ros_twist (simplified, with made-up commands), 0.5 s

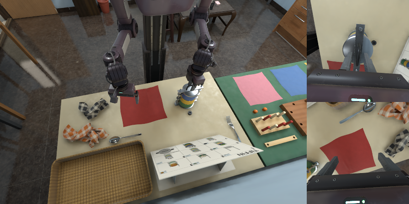R 355 -266 204, 0 0 -100, -32 -95 0, 110. L 334 108 181, 0 0 -100, 100 1 0, 30. Base. Camera 762 -223 844, -49 13 -86, 24 97 1

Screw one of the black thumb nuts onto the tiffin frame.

right_twist: {linear: {x: 0.000, y: 0.000, z: 0.000}, angular: {x: 0.00, y: 0.00, z: 0.00}}
right_gripper: {position: 0.110}
left_twist: {linear: {x: 0.000, y: -0.001, z: 0.077}, angular: {x: 0.00, y: 0.00, z: 0.00}}
left_gripper: {position: 0.030}
cmd_vel: {linear: {x: 0.000, y: 0.000}, angular: {z: 0.000}}
